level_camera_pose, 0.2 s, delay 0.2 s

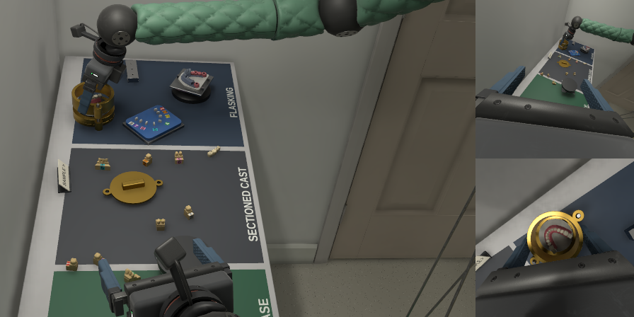R -237 894 1223, -30 95 8, 25 0 97, 95. L -35 621 522, -37 36 86, 92 2 39, 110. Camera 948, 7 65 76, 99 -11 0
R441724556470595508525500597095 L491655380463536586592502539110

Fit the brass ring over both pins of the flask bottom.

R441726556470595508525500597086
